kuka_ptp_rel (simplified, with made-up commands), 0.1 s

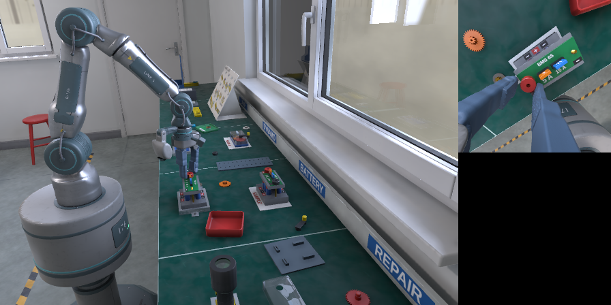R joints -9 11 128 -5 44 -130, 406 45 95, -5 -7 -100, -61 -79 8, 31. Torso joints 64. Base. Camera 647 -1026 629, -7 92 -39, 100 5 -5

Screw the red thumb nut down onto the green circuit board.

PTP_REL {A1 0.07, A2 0.11, A3 -0.13, A4 -0.03, A5 0.08, A6 -1.56}
